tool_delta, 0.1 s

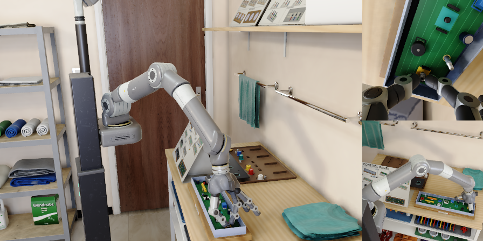R 143 675 1136, 11 98 -18, 88 -1 48, 7, tips 0 -17 176, 30 110 168, 0 14 178, -30 111 168. Base. Camera 738, -1 26 97, 100 4 0

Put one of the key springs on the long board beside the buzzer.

R500500500500500500493t500503499i500500500m500495499r500500500 B500500500
